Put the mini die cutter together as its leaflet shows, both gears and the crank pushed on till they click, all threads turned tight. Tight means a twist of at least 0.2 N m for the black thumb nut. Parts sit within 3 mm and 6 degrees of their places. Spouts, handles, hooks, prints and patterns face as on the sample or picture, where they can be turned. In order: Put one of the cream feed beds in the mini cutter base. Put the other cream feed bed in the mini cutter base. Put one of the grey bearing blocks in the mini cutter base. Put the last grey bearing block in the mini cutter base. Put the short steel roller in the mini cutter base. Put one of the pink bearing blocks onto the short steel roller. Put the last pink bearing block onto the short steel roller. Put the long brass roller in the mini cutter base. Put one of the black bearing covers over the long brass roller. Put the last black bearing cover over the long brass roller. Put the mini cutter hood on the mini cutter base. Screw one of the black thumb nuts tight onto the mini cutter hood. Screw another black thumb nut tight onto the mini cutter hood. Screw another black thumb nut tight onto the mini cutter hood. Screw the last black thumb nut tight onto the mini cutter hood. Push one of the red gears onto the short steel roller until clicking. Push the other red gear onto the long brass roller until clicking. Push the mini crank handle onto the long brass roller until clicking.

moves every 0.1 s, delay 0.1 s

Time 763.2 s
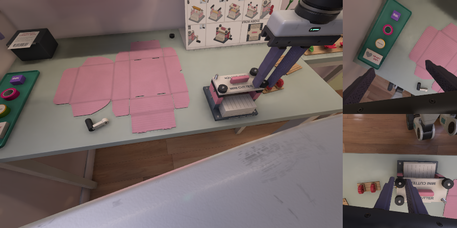C557 R561574326500600500400500497024e623530289 L386547324500600500565500576128e387494251 E480557

hold
R500500500500513500500
R500500500500536500500
R500500500500552501500e501497498 Le501500500
R500500500500557500500
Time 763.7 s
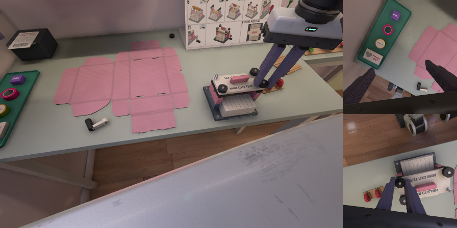C557 R561574326500600500405500532023e623530289 L386546324500600500565500576128e387494251 E480557

R500500500500558500500
R500500500501558500500
R500500500501557500500
R500500500500557501500
R499500501500557501500
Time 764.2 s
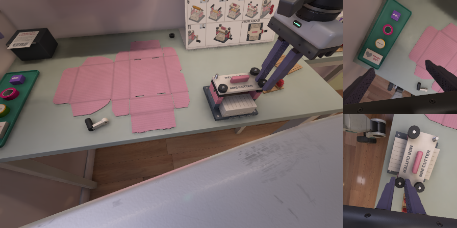C557 R561574326501600500485500599023e623529289 L386546324500600500565500576128e387494251 E481557

R499500501501558500500
R500500501501558500500
R500500501501557500500e501497499 Le501500500
R500500501501557500500
R500500502501558500500
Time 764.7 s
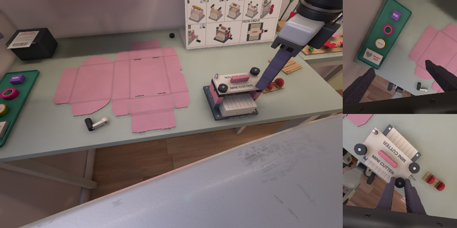C557 R561574326500600500581500559023e623528289 L386546324500600500565500576128e387494251 E481557

R500500502501558500500
R500500502501558500500
R500500502500558500500
R500500502500557500500
R501500502501557499500
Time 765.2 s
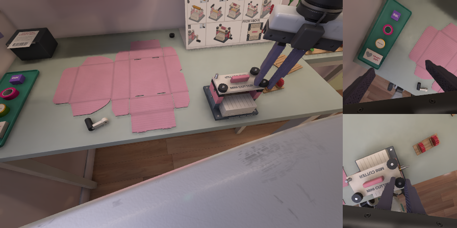C557 R561574326500600500590500455023e623528289 L386546324500600500565500576128e387494251 E480557

R501500502501558499500
R501500501500545500500
R500500501500522500500
hold
hold
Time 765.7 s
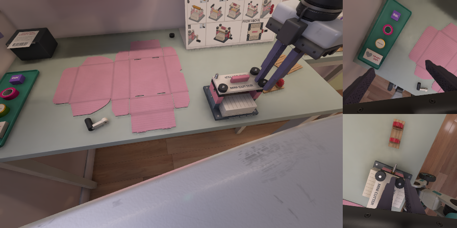C557 R561574326500600500538500407023e623529289 L386546324500600500565500576128e387494251 E480557

R500500501500501500510
hold
hold
hold
hold
hold
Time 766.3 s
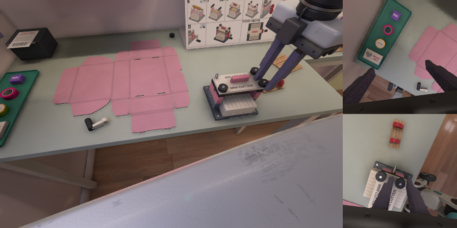C557 R561574326500600500537500407033e623529289 L386546324500600500565500576128e387494251 E481557

R500490499e498495501
R498479501501500500508e497491504
R490474512504495500500 Le499503501
R481477524507490500500
R468486537511485500500
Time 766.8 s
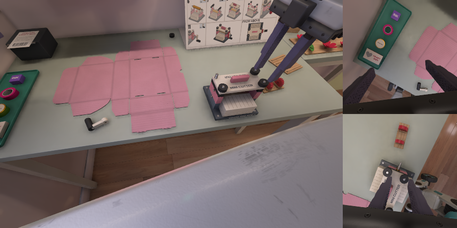C557 R558565330500600504542504409041e621525292 L386546324500600500565500576128e387494251 E480557

R459496546515481500500
R454505548516481500500e477491525
R452511547516482501500e478494522
R451515546517483501500e478499521
R451518544517484501500
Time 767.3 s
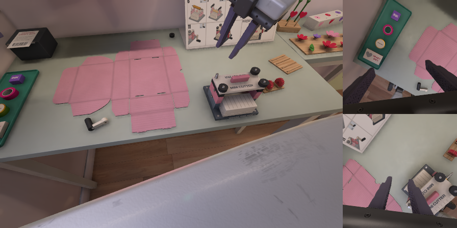C557 R535566354494595530569525432041e608520306 L386546324500600500565500576128e387494251 E481557

R452519544517484500500
R454518546518483497500
R459515550520482493500
R463511554520481488500e467502518
R470509558520480483500e463500517
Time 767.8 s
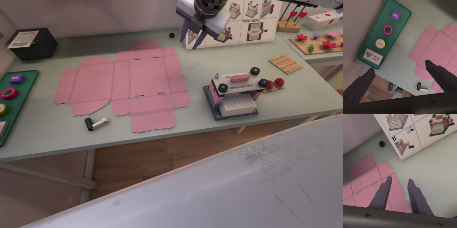C557 R511575380488582556588535468041e592523318 L386546324500600500565500576128e387494251 E481557

R476507561519481480500e462502515
R482512562516484480500e462507513
R487516561513488482500e461510511
R492522555509492487500e465513508
R495524547506495492500
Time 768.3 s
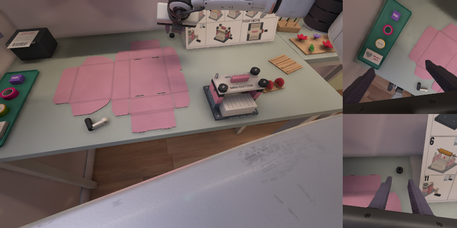C557 R500581413495567574600506502041e570525327 L386546324500600500565500576128e387494251 E480557

R498521533503497496500
R500516520
R501509510501500500500
hold
hold
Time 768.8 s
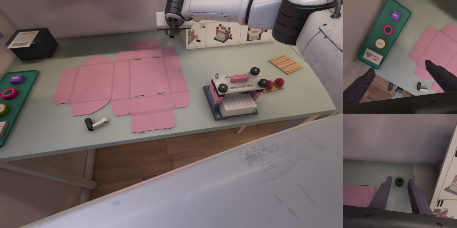C557 R498589426496565576600500505041e559531328 L386546324500600500565500576128e387494251 E480557

hold
hold
R500506506
R499511511
R499512512
R500508511
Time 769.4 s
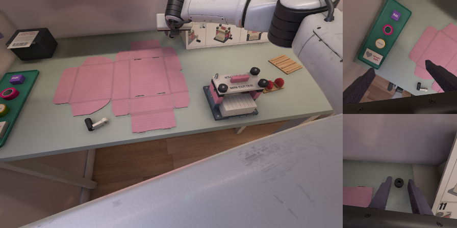C557 R498592428496565576600500505041e557533328 L386546324500600500565500576128e387494251 E480557

R499505506
hold
hold
R500500500501499500460
hold
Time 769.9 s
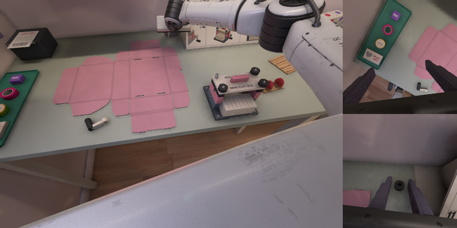C557 R498594431496564576600500505041e554535328 L386546324500600500565500576128e387494251 E481557

R501500500500500500500
hold
hold
hold
hold
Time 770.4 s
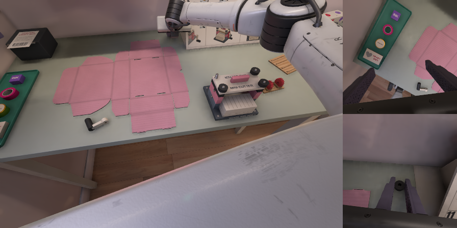C557 R498594431496564577600500506023e554535328 L386546324500600500565500576128e387494251 E480557

hold
R500492500
R499485498499499500500
R499482487496494499500
R500483474493489498500
R502480460490482499500
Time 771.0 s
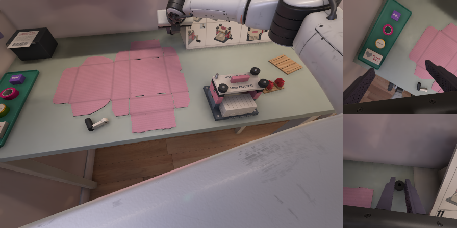C557 R498588427492567574599499512023e558532328 L386546324500600500565500576128e387494251 E481557

R503477447487475498500
R505474440487470498500
R508474437488468498500
R513476438489466498500
R517478439491464498500e540497480
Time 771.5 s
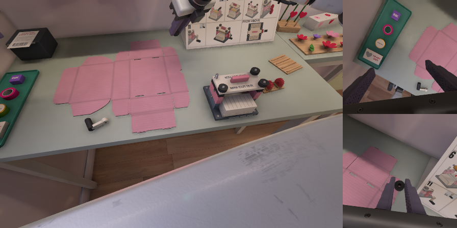C557 R501575397464580547581503558023e584524322 L386546324500600500565500576128e387494251 E481557

R521481440494463499500e537500479
R525484442496462500500e532503480
R527486443497462502500
R528486443498463504500
R527486442500463508500
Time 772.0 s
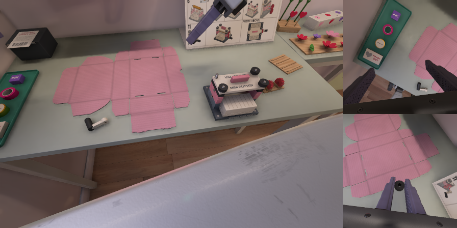C557 R514565366444582508526508596023e604525311 L386546324500600500565500576128e387494251 E481557

R525486442501464512500
R524490443501467515500
R522496447501471516500
R515508462501479512500
R508518478501488507500
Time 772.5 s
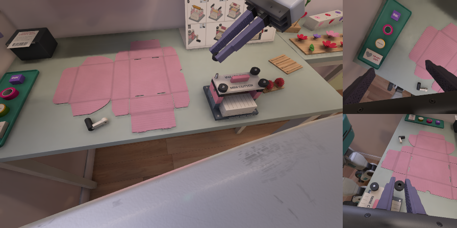C557 R527561337431567474467502594023e618531297 L386546324500600500565500576128e387494251 E481557

R503517490500494504500
R502511497
R501506500
hold
hold
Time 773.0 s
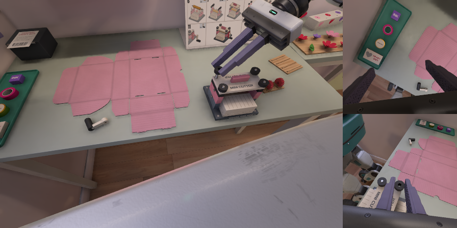C557 R528567333430564469459500591023e620533294 L386546324500600500565500576128e387494251 E480557

hold
R499500500
R499501501500501499500
R499504501
R500507500500500500500
R500508500
R500510500
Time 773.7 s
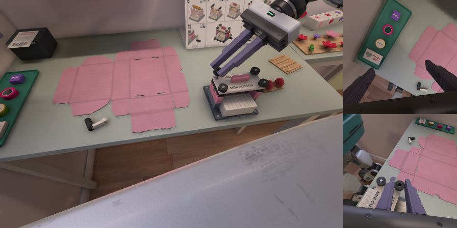C557 R528568333430564469460500592023e620533294 L386546324500600500565500576128e387494251 E481557

hold
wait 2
R500500500500500500510
R500500500500500500509
hold
hold
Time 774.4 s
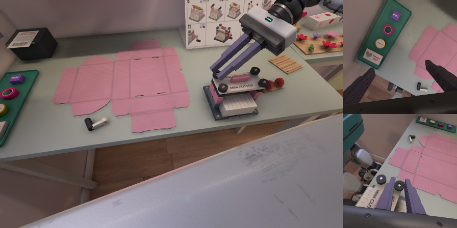C557 R528571333430564469460500592023e620533294 L386546324500600500565500576128e387494251 E481557

hold
hold
R500500499503489497500
R501501498507471490500e469493539 Le500500501
R502502498511458486500
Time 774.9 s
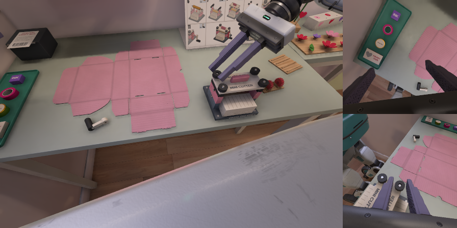C557 R528571332437568463449499586032e618534296 L386546324500600500565500576128e387494251 E480557

R503501499514454486500
R504501499516454489500e457485533
R503501500518454492500e464482523
R503502501519454496500e475477513
R502502502519454499500e486472504
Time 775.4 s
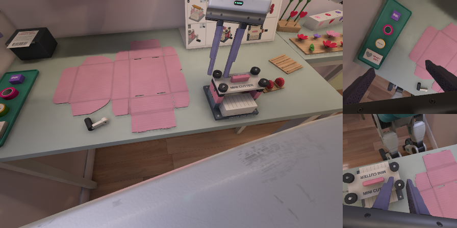C557 R530572332492590456401499516032e596526317 L386546324500600500565500576128e387494251 E480557

R502502503519454503500e495475498
R501502504518454506500
R500502503517455509500
R499502502515455512500
R499501500510465510468e522505487
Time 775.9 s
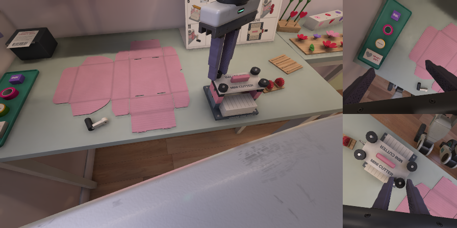C557 R530573334506600493425500434032e595518316 L386546324500600500565500576128e387494251 E481557

R500500500505483505500
hold
hold
hold
hold
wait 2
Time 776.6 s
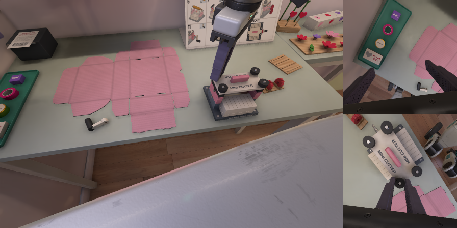C557 R530573334500600501443501418024e601519312 L386546324500600500565500576128e387494251 E480557

R500500500499524500500
R500500500499548500500
R500500500499556500500e500496499
R500500500500557500500
R500500500500557500500
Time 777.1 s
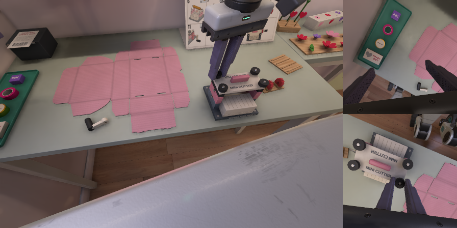C557 R530573334501600500404501472024e601518312 L386546324500600500565500576128e387494251 E480557

R500500500500557501500e501495498
R500500500500557501500
R500500500500557501500
R500500500500557500500e501496498
R500500500500557500500
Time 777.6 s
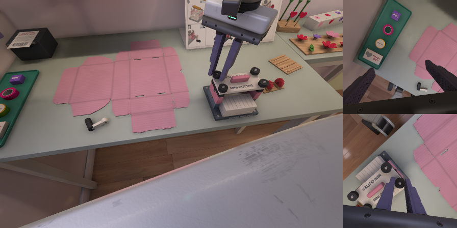C557 R530573334500600500430500572024e601517311 L386546324500600500565500576128e387494251 E481557

R500500500501557500500
R500500500501556500500e501495498
R500500500501556500500
R500500500501557500500
R500500500501557500500e500494498
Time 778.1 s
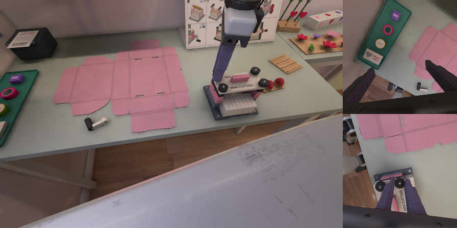C557 R530573334500600500530500595024e601514311 L386546324500600500565500576128e387494251 E481557

R500500500501557500500
R500500500501557500500
R500500500500557500500e500494498
R500500500500557499500
R500500500500557499500
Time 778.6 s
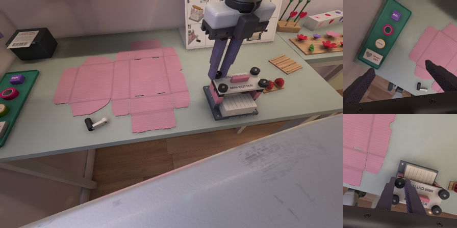C557 R530573334500600500598500518024e601512310 L386546324500600500565500576128e387494251 E480557

R500500500500557500500
R500499500500556499500e499493498
R500499500500556499500
R500499500500557500500
R500499500500557500500e499493498
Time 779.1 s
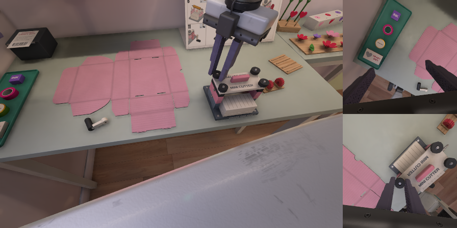C557 R530573334500600500563500422024e601509309 L386546324500600500565500576128e387494251 E481557

R500499500500553500500
R500499500500533500500
R500499500500512500500
hold
hold
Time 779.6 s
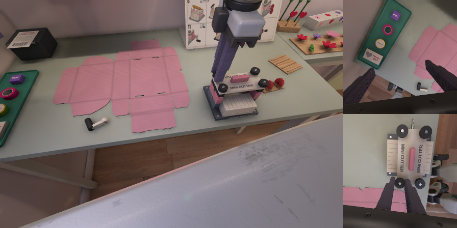C557 R530573334500600500505500400024e601507308 L386546324500600500565500576128e387494251 E481557

hold
hold
hold
R500498500
hold
hold
R500498500500500500510
R500498500500500500508
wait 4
R500501500499486499500
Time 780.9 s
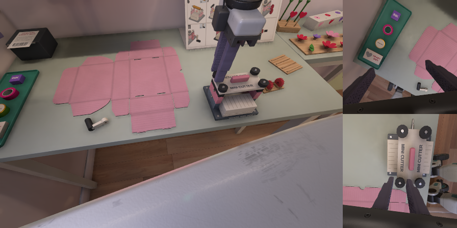C557 R530573334500600501505501400032e601507308 L386546324500600500565500576128e387494251 E481557

R500501500500463499500
R500501500500447500500e501504501
R500500500500442500500
R500500500500441500500
R500500500500441500500
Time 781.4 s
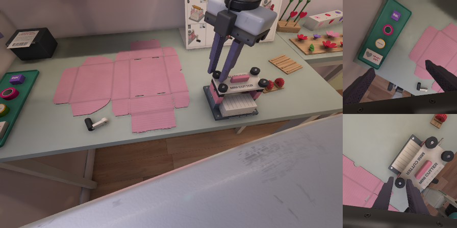C557 R530573334500600500569500427032e601508309 L386546324500600500565500576128e387494251 E480557

R501500500500441500500e501505501
R500500500500441500500
R500500500500441500500
R500500500500441500500e500503501
R500500500500441500500
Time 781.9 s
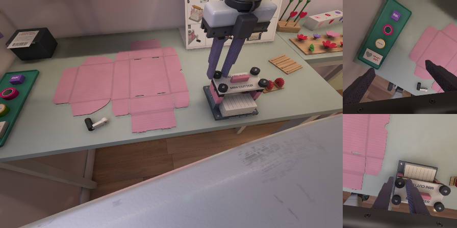C557 R530573334500600500595500530032e601512310 L386546324500600500565500576128e387494251 E480557

R500500500500441500500
R500500500500441500500e500504501
R500500500500441500500
R500500500500441500500
R500500500500441499500e499503502
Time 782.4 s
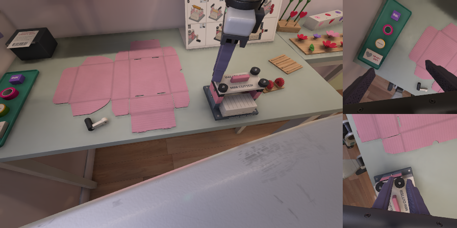C557 R530573334500600500514500599032e601514310 L386546324500600500565500576128e387494251 E480557

R500500500500441500500
R500500500499441500500
R500500500500441500500e499503501
R500500500500441500500
R500500499500441500500
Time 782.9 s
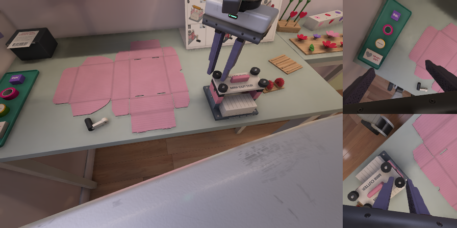C557 R530573334500600500417500556032e601516311 L386546324500600500565500576128e387494251 E480557

R500500500500441500500e498503502
R500500500500454500468
R500500500500478499500
hold
R500500500500500500500
